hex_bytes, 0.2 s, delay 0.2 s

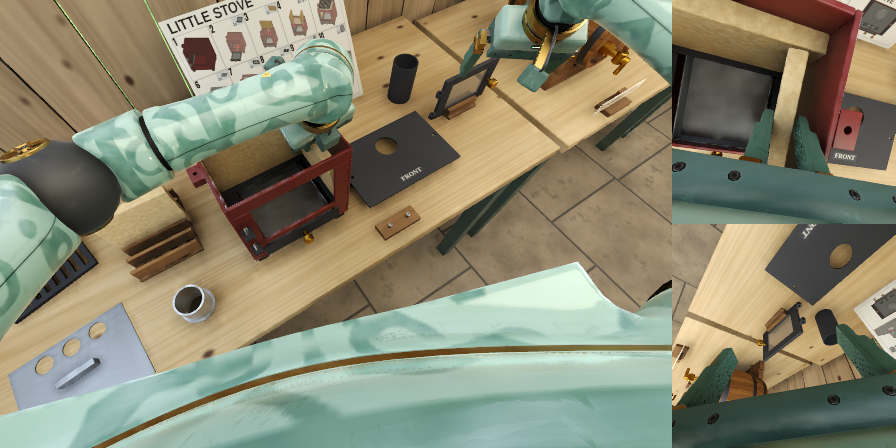R 279 363 469, 4 91 41, -100 0 9, 110. L -41 456 399, -11 92 38, 84 -12 53, 24. Base. Head -14 64. Camera 655, 0 90 45, 100 0 0

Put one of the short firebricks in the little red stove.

80080080080080080000083F80B757800800800C96800800800800800
